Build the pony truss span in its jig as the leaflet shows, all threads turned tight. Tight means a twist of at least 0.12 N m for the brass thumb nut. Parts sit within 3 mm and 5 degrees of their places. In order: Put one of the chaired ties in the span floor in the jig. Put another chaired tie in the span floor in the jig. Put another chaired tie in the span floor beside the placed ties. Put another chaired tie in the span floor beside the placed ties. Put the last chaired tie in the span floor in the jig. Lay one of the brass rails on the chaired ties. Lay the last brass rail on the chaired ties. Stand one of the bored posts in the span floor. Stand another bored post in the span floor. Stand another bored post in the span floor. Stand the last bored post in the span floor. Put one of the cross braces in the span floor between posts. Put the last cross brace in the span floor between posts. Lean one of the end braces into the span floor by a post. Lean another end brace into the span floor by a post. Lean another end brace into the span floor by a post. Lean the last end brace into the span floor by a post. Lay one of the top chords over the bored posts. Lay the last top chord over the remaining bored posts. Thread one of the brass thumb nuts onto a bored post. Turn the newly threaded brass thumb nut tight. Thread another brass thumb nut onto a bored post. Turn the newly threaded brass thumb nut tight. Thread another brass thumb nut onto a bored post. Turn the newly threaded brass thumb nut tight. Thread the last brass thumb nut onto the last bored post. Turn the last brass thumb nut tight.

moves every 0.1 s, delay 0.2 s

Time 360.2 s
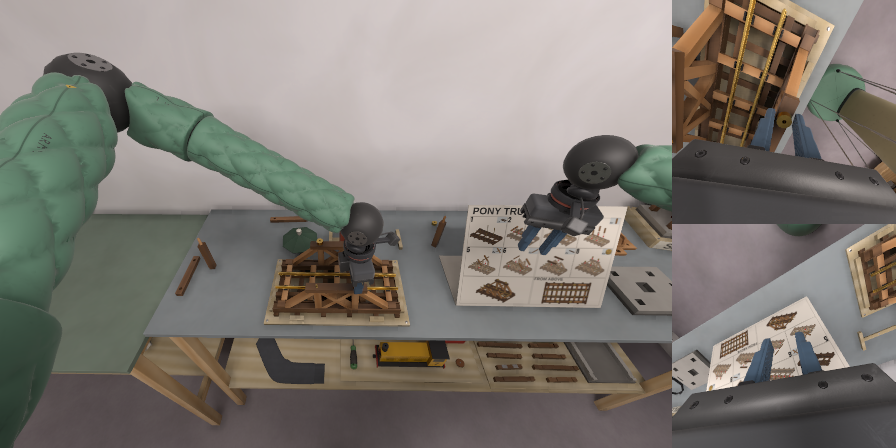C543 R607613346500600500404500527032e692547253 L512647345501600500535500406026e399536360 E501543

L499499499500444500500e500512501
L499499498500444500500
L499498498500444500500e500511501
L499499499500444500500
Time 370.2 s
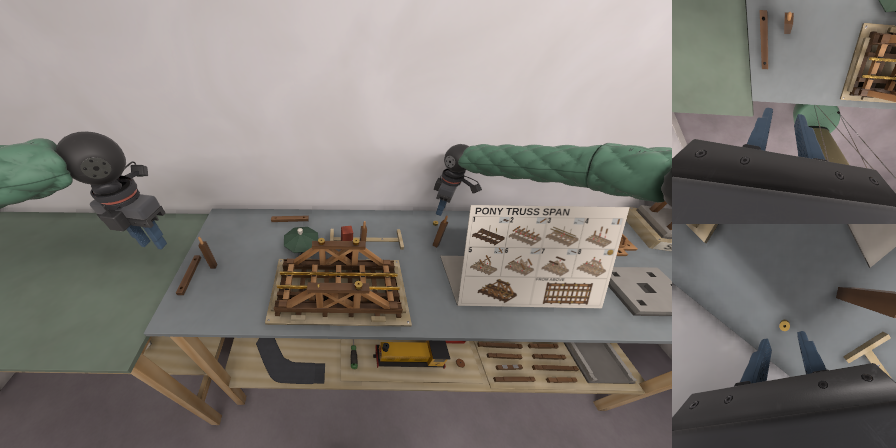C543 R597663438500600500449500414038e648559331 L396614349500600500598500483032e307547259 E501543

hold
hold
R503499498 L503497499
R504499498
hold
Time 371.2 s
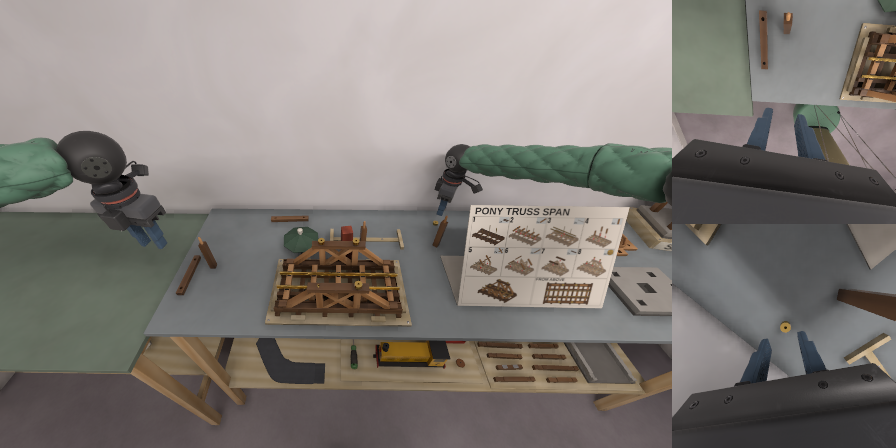C543 R597663437500600500449500414038e649558331 L396613349500600500598500482032e307546259 E501543

Re479472517
Re478471516
Re479481515
Re477479515
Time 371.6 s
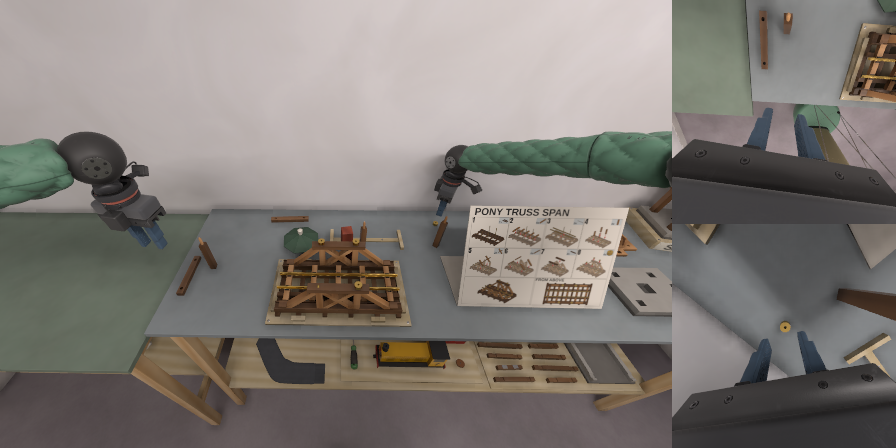C543 R597663437500600500449500414038e644547335 L396614349500600500598500482032e307547259 E501543

Re475481516
Re474483516 Le503493510
hold
Re488502509
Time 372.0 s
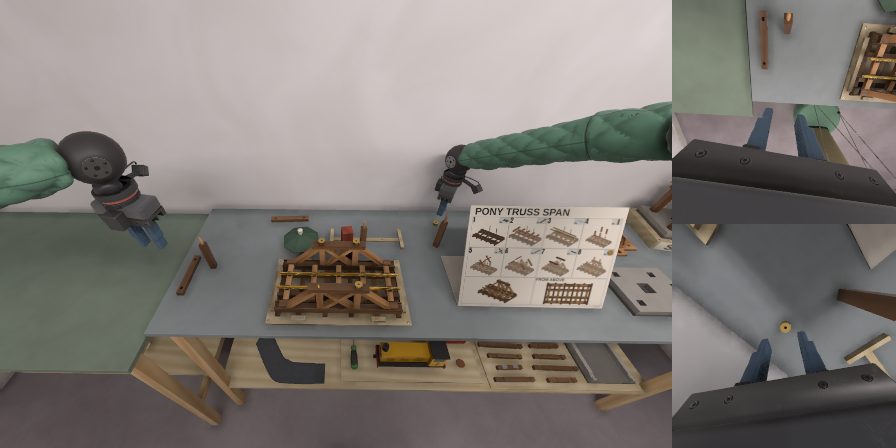C543 R597663437500600500449500414038e637536339 L396613349500600500598500482032e307546259 E501543

hold
R501498499
hold
hold
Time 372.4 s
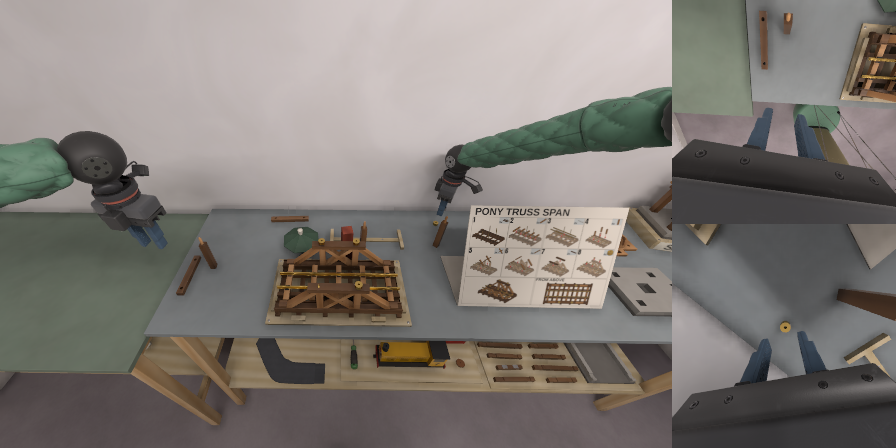C543 R597663437500600500449500414038e635534339 L396614349500600500598500482032e307546259 E501543

R501502499
R501506499e496518506
R501509498e499522504
R501510498e499523504
R501507499e497520505
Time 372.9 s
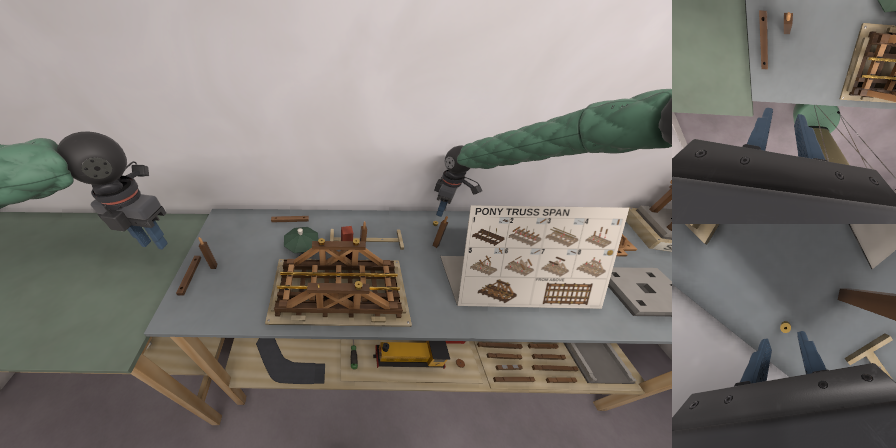C543 R597665437500600500449500414038e636537339 L396614349500600500598500482032e307546259 E501543

R501503499e498518504
Re499515502
hold
hold
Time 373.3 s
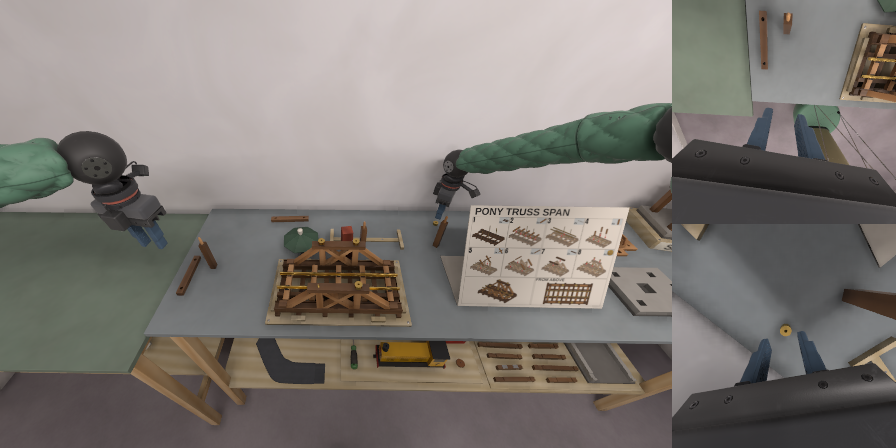C543 R597668437500600500449500414038e638542338 L396614349500600500598500482032e307546259 E501543

R501499499
hold
hold
hold
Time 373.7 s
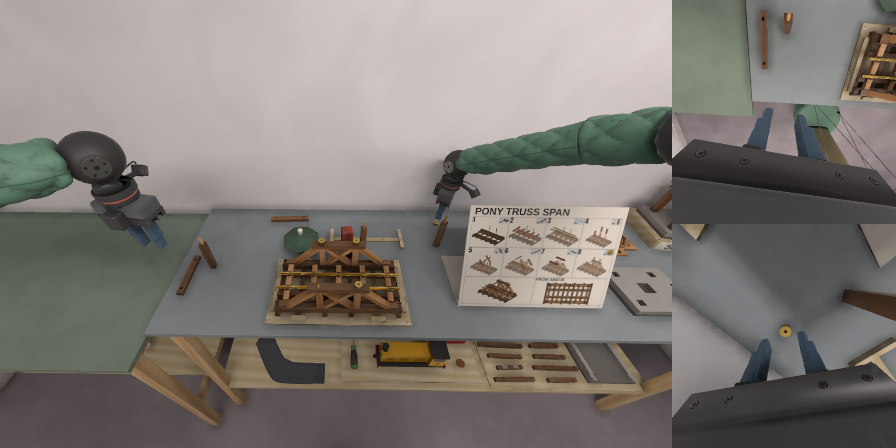C543 R597668437500600500449500414038e638542339 L396613349500600500598500482032e307546259 E501543

R501499499
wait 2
R499505499e496517504
R498512499e497528505
R498522499e498539504
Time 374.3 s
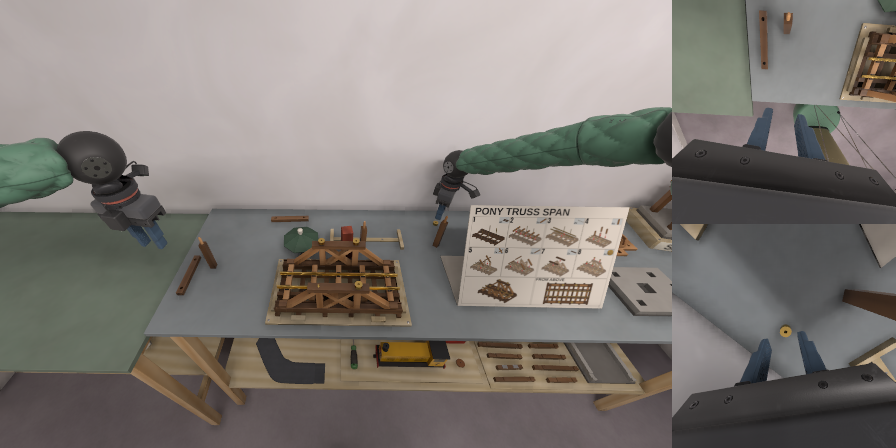C543 R597669438500600500449500414038e638543339 L396613349500600500598500482032e307546259 E501543

R500525499e499543502 Le502499509
R501522498e498538502
R501512499e496524502
Re494516504 Le503495509
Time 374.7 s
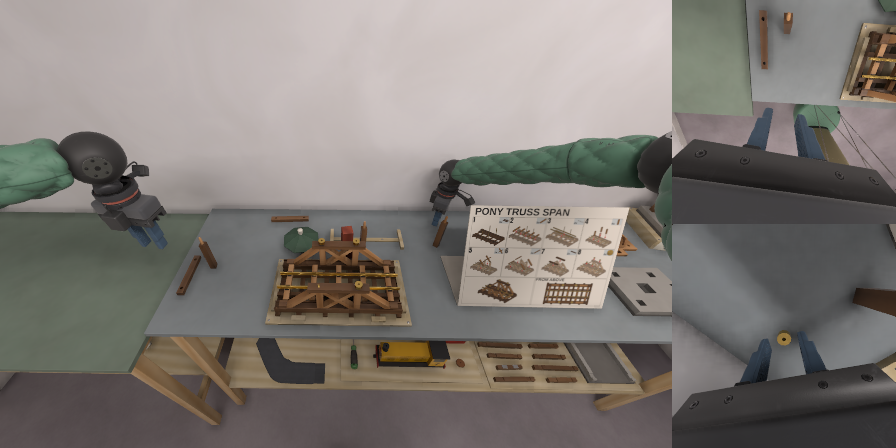C543 R597679437500600500449500414038e640557337 L396614349500600500598500482032e307547259 E501543

R500499499
hold
R501500498500500500462
hold
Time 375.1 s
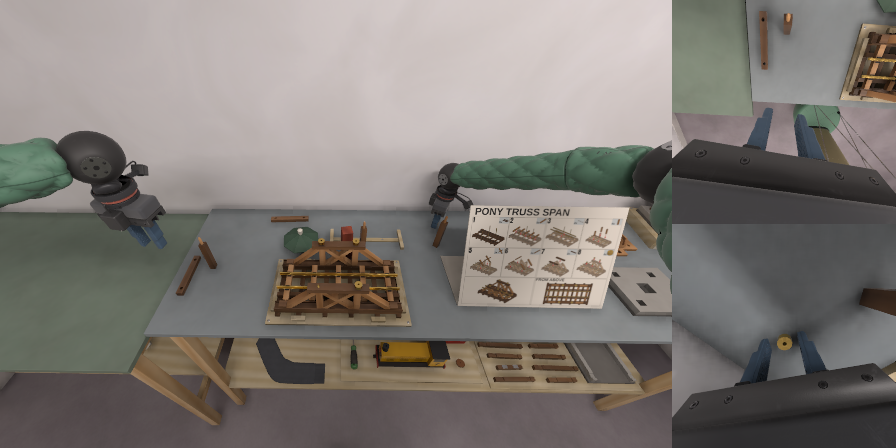C543 R596680438500600500449500414038e641559337 L396613349500600500598500482032e307546259 E501543

R501500499
hold
hold
hold
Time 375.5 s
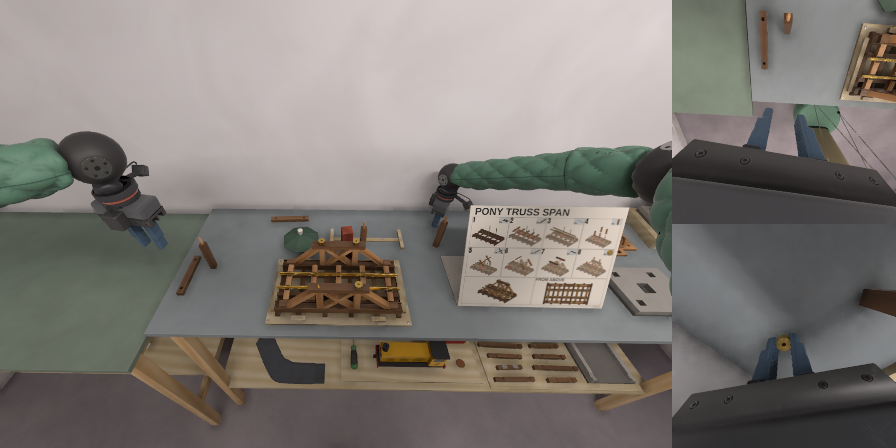C543 R596680438500600500449500414018e641559337 L396614349500600500598500482032e307546259 E501543

R501494499
R500486498500499500500
R496471495500497500500
R491459490500494500500e503480498 Le502496508
R482455483500489500500e504476496
R474456476500484500500e504478496 L501498498
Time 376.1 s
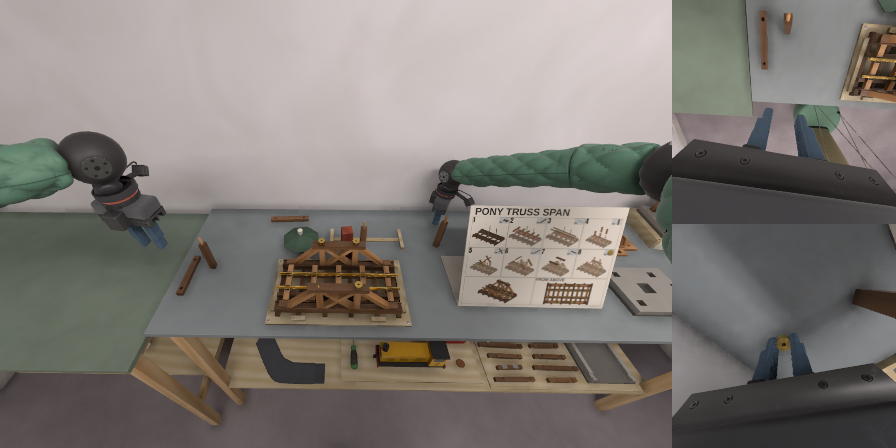C543 R595672436500600500451500413018e644553335 L396614349500600500598500482032e307546259 E501543

R471463473499481500500e502483497
R469467473499480500500e500484498
R470473473499481500500e498487500
R469475472500480501500e498487500
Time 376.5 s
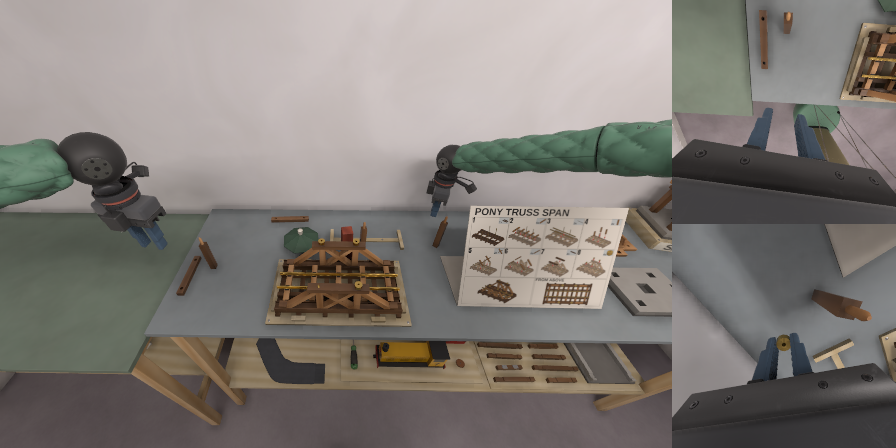C543 R584656427501600500473500404018e647542332 L396613349500600500598500482032e307546260 E501543

R469477471500480501500
R470479471500481500500
R470480472499481500500
R469482472499480500500
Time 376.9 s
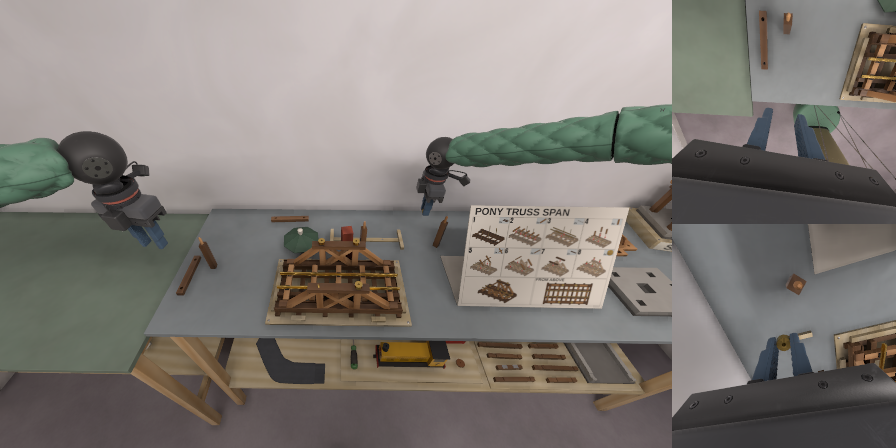C543 R571646416500600501502501400018e649536329 L396614350500600500598500482032e307546260 E501543

R469483473500480500500e491491506
R470484473500481500500e491491506
R470485472499481500500e489494508
R470486472499481500500e488496509
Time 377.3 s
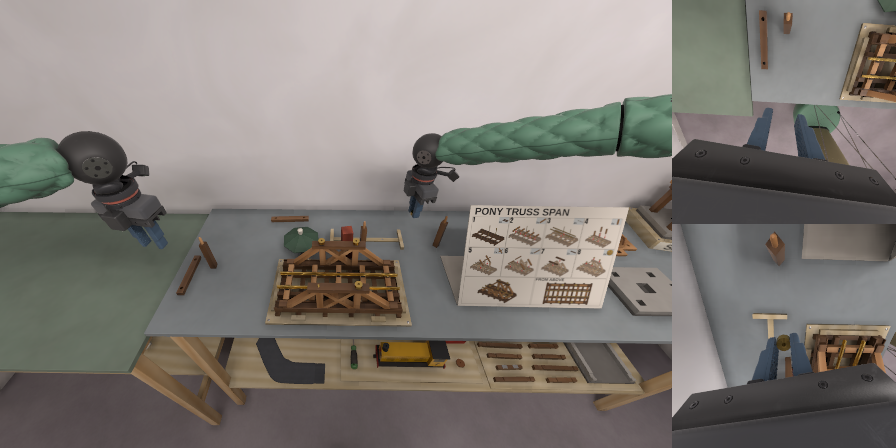C543 R557638404501600501531500405018e647531330 L396613350500600500598500482032e307546260 E501543

R469486472500480501500e487494509
R469487472500480501500
R470488471500480500500
R470489472500481500500
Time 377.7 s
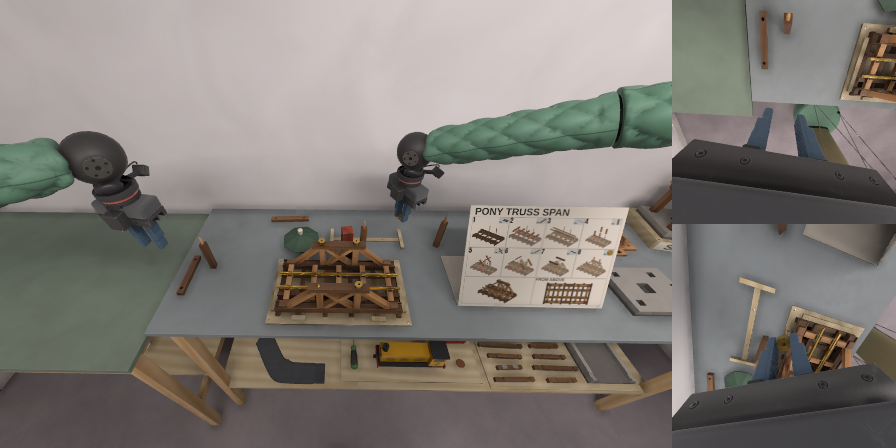C543 R544633393500600500556500417018e644528332 L396613350500600500598500482032e307546260 E501543

R469490472500480500500e482496513
R469490472500480500500e481494513
R470491472499481500500e479497514
R470493471499481500500e479498514
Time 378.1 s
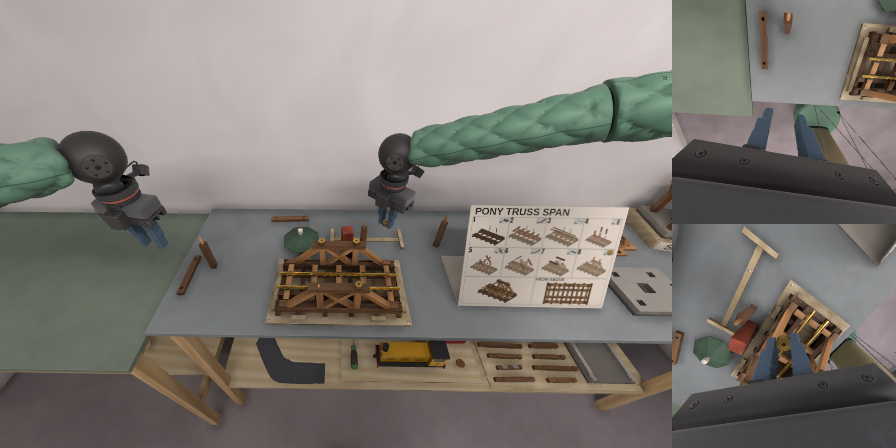C543 R531629382501600501578500437018e638525336 L396614350500600500598500482032e308546260 E501543

R470494472500481501500e478499514
R470494473500481501500e478499514
R469496471500480500500e474500516
R470498472500480500500e473501516
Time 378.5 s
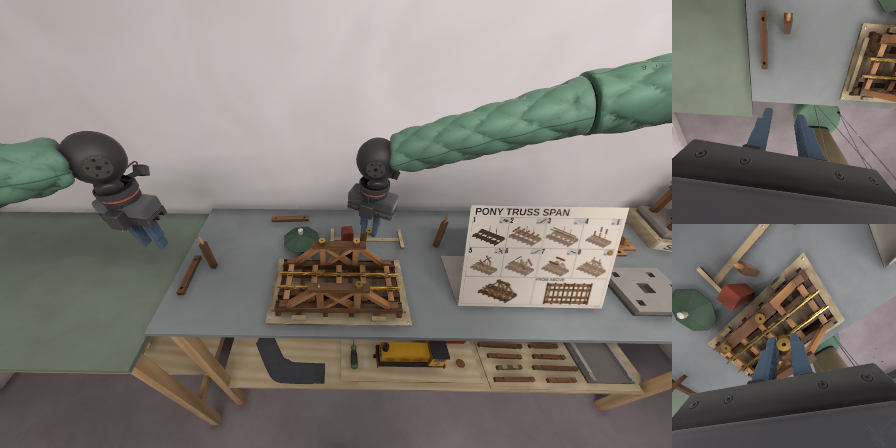C543 R518626370500600500592500461018e630523341 L397614350500600500598500483032e308546260 E501543

R469500471500480500500e471503517
R469501472500481500500e470504517
R470505472500481501500e467507517
R470509472499480501500e466509517
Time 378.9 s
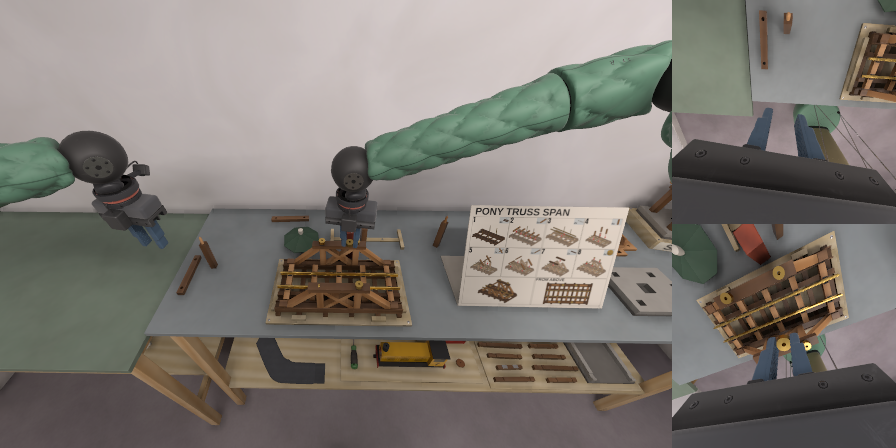C543 R505626358501600501599499489018e619522347 L397613350500600500598500482032e308545260 E501543

R471517473499481500500
R474525475500483500500
R483528483500489501500
R493525491500495501500
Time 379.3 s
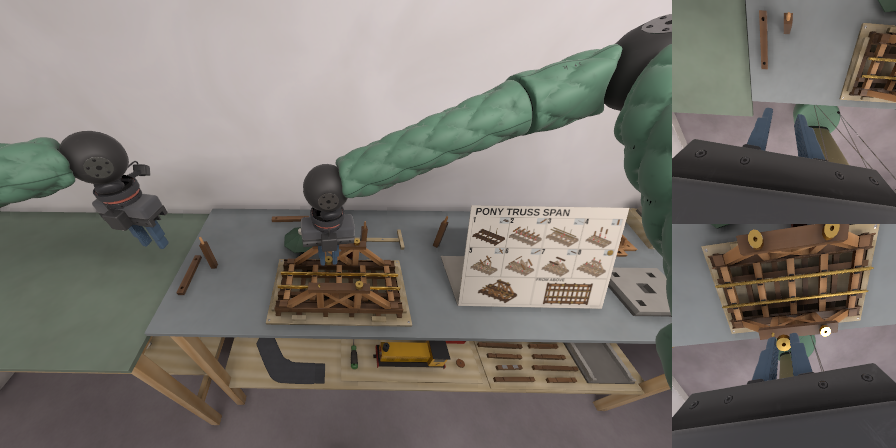C543 R492632348501600500598499517018e605526354 L397613350500600500598500482032e308545261 E501543

R500518497
R501510498
R501505499
R500503499e493502502
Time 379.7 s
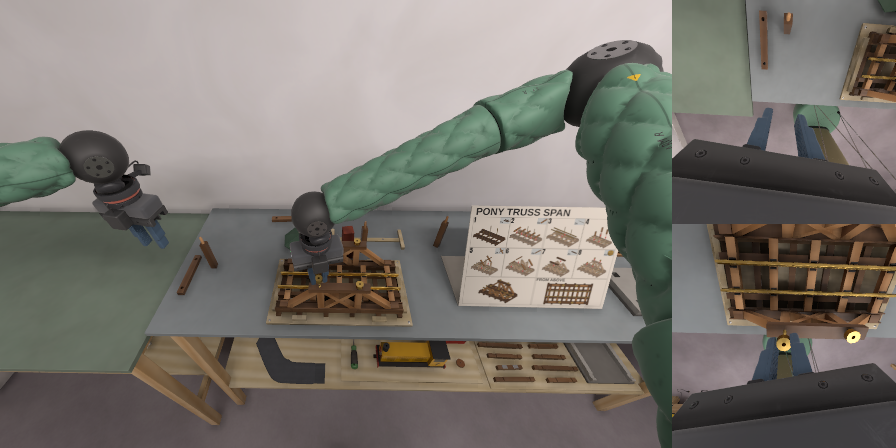C543 R489642344500600500597500524018e602533356 L397613350500600500598500482032e308545260 E501543

R500502499e494501502
Re496503502
R502499499
hold
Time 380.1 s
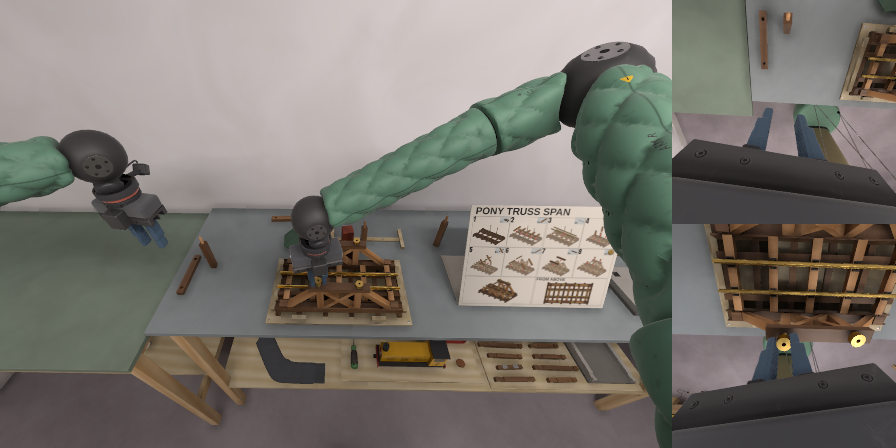C543 R488643344500600500597500524018e601532356 L397613350500600500598500483032e308545260 E501543

hold
hold
hold
hold
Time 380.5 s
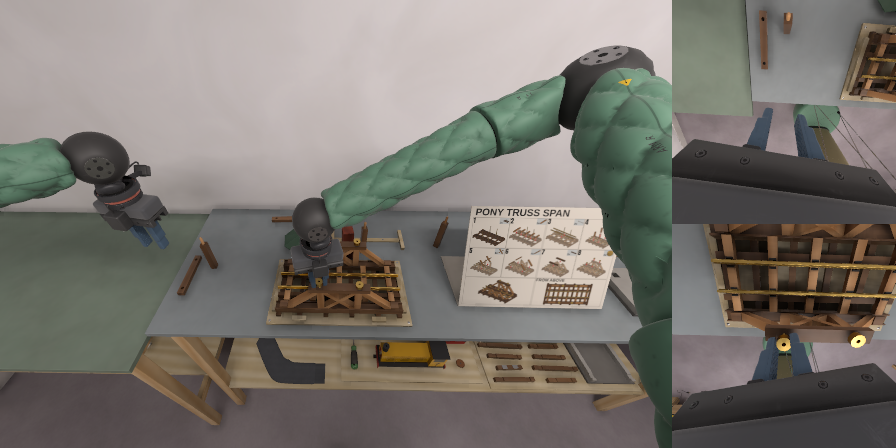C543 R489644344500600500597500524018e601533356 L397614350500600500598500482032e308545260 E501543

hold
R501500499
R501501499
R501502499
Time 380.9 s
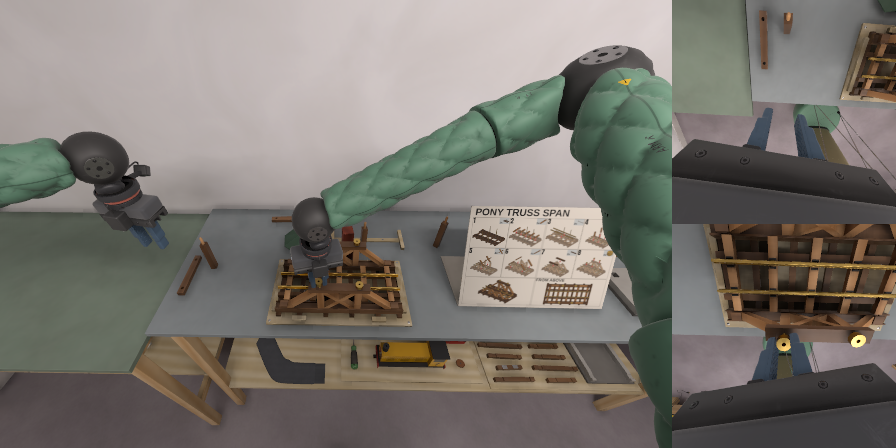C543 R489644344500600500597500524018e601533356 L397614350500600500598500482032e308545260 E501543

R501503499
R501503499
R501503498
hold
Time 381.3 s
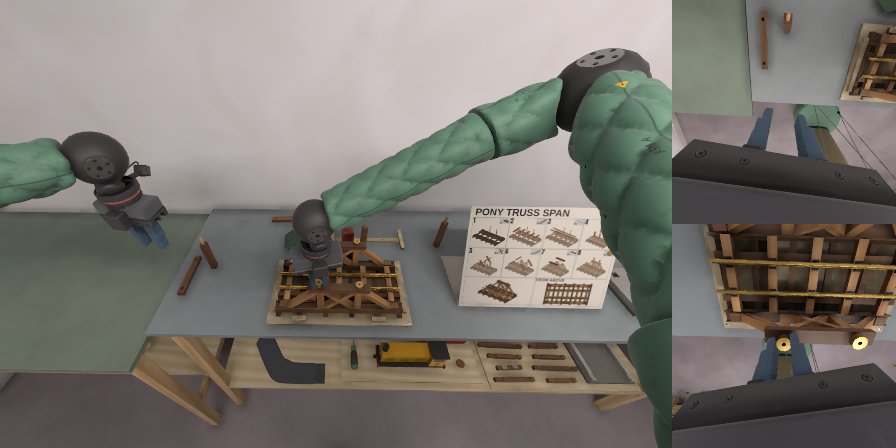C543 R489646345500600500597500524018e601534356 L397614350500600500598500482032e308545261 E501543

hold
R500499499
hold
R500499499500501500500
R500499499500507500500
R500499499500514500500
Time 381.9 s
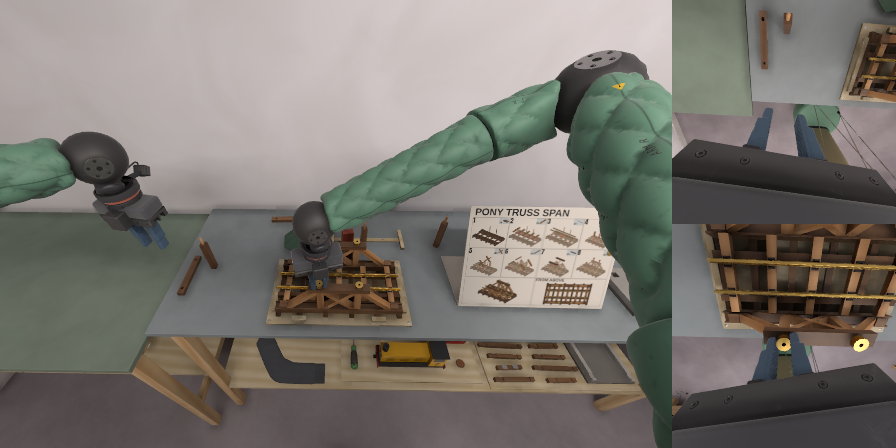C543 R489646344500600500597500524018e601535357 L397614350500600500598500482032e308545260 E501543

R500500499500518500500
R500500499501519500500
R500500499501519500500e497505501
R500501499500521500500
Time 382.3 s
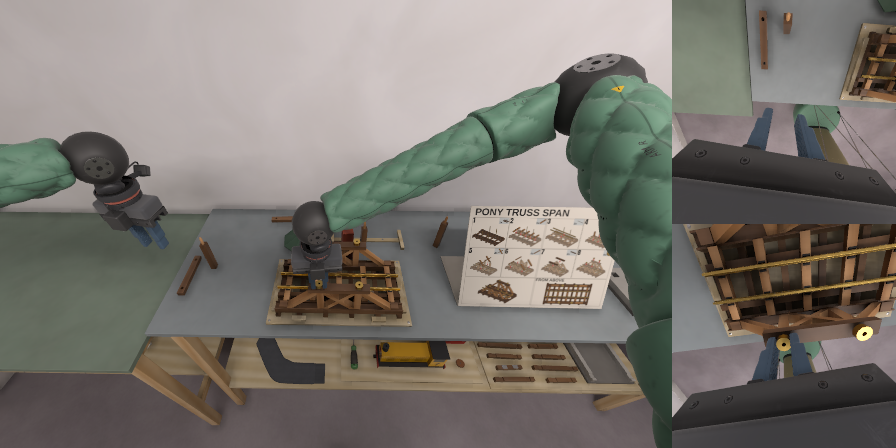C543 R489646344500600500600500501018e601536357 L397614350500600500598500482032e308545260 E501543

R500501499500534501500e500508501
R500501499500548501500
R500501499500554501500e501512501
R500501499500556501500
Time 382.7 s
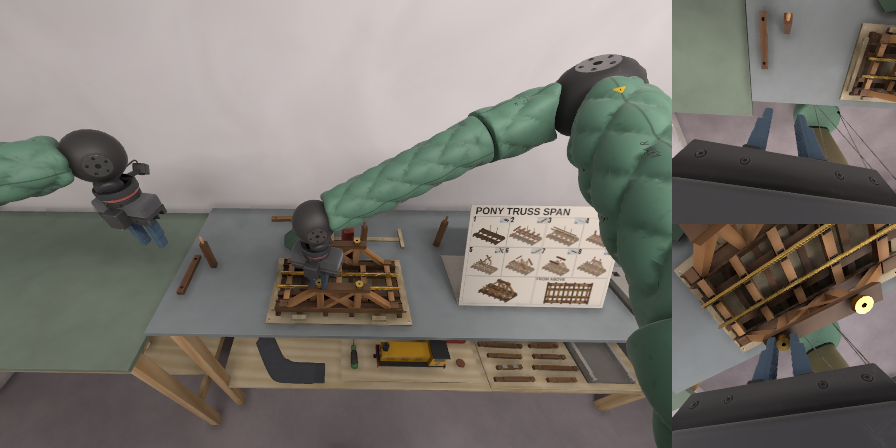C543 R489646345501600500589500455018e602537357 L397613350500600500598500482032e308545261 E501543

R500501499500557500500
R500501499501556500500e501512502
R500501499501556501500
R500501499500557501500e501511501
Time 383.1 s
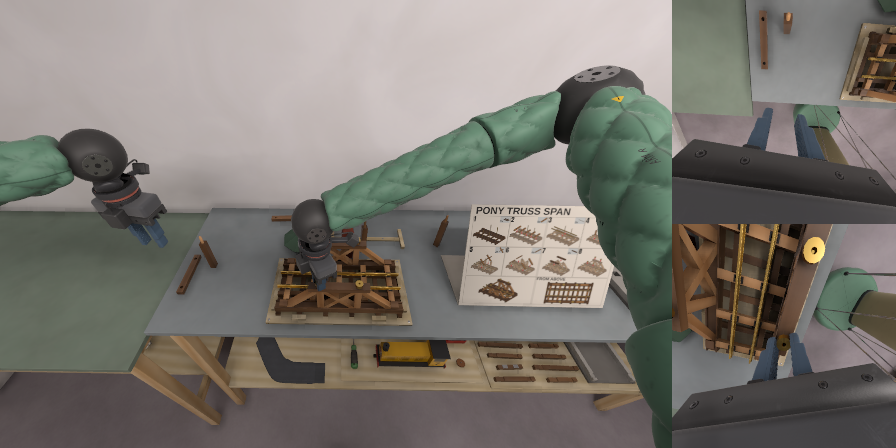C543 R488645345501600500530500405018e603540357 L397613350500600500598500482032e308545260 E501543

R501501498500557501500
R501501498500557500500
R501501498500556501500e501514500
R500501498500556501500
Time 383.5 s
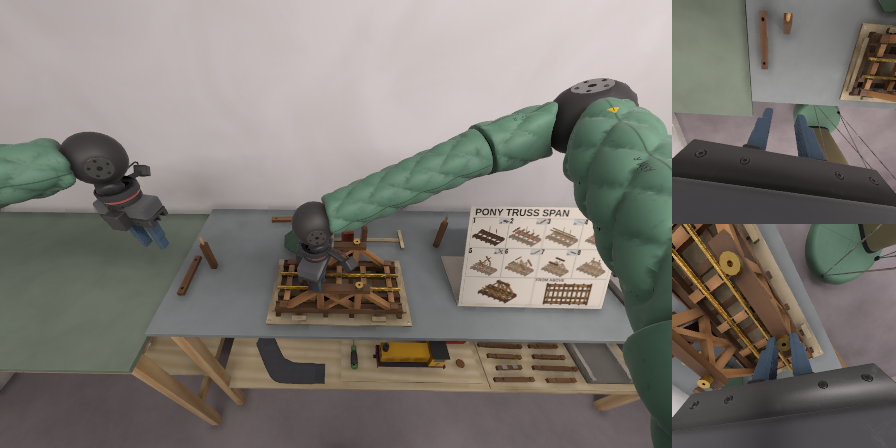C543 R489646345501600500450501413017e605545356 L397614350500600500598500482032e308545260 E501543

R500501498500557500500
R500501498500556500500e501517500
R500501498500557501500 Le501500505
R500501498501556501500
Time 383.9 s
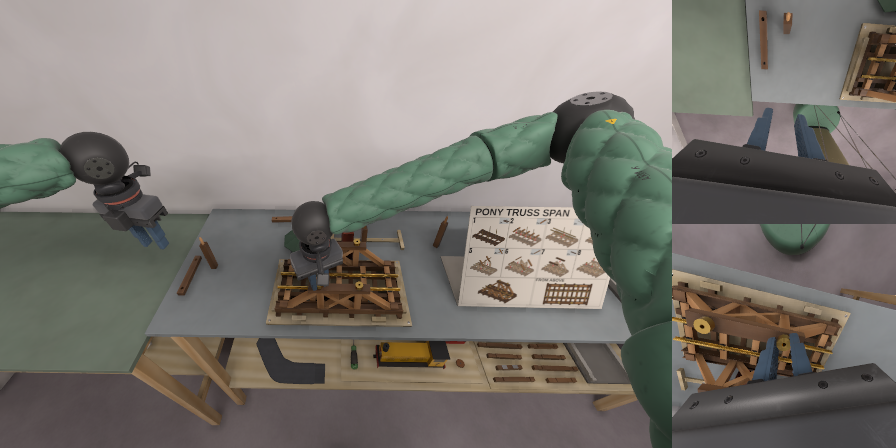C543 R488645345501600500403501477017e606549356 L397613350500600500598500482032e308545260 E501543

R500501498501556500500
R500501498500555501500e502516500
R500501498500555501500
R500501498500553501510
